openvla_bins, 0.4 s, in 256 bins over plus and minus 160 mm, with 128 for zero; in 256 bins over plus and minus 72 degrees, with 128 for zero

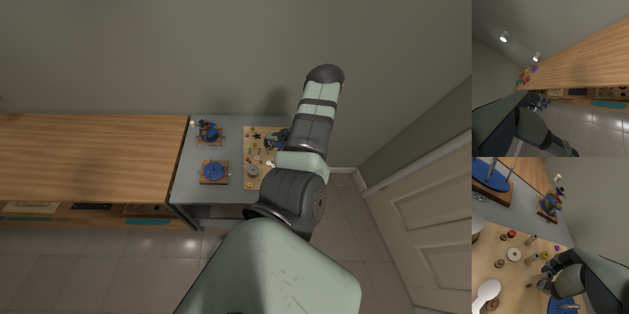R 178 -53 843, 0 57 82, -70 -59 41, 9, tips 13 28 105, 20 51 105, 5 49 105, -8 35 51. L -534 201 239, 0 57 82, 81 48 -34, 81, tips 13 10 103, 18 -89 104, 3 -89 105, -11 -90 102. Base. Head -54 55. Camera 734, 0 -57 -82

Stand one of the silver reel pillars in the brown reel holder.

73 138 93 128 126 126 0 128 128 128 128 128 128 128 128 128 128 128 127 128 128 128 128 128 128 255 128 128 128 128 128 128 128 128 128 128 128 128 128 128 128 128 128
